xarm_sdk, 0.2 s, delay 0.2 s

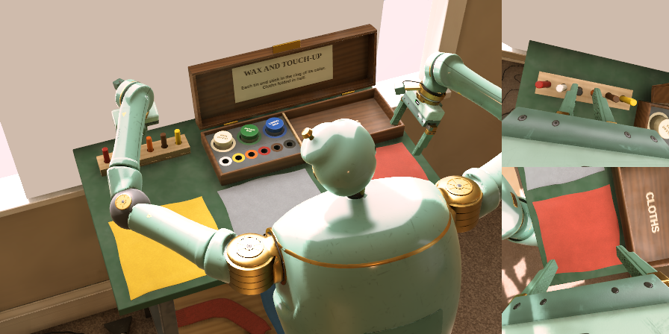R 443 -283 936, 0 34 -94, 100 1 1, 110. L 732 362 901, 42 1 -91, 0 -100 0, 28. Base. Camera -763 533 2272, 66 -22 -72, -33 -94 -2
right.set_servo_cartesian([443.0, -282.7, 935.8, 179.5, -20.0, 90.8])
right.set_gripper_position(850)
left.set_servo_cartesian([732.2, 361.8, 901.0, -179.7, -24.6, 0.1])
left.set_gripper_position(220)
base.move(0.0, 0.0, 0.0)

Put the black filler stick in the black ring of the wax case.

right.set_servo_cartesian([443.2, -282.9, 935.6, 179.5, -20.0, 90.8])
left.set_servo_cartesian([733.4, 371.4, 872.3, -179.7, -24.6, 0.1])
left.set_gripper_position(231)
base.move(0.0, 0.1, 0.0)
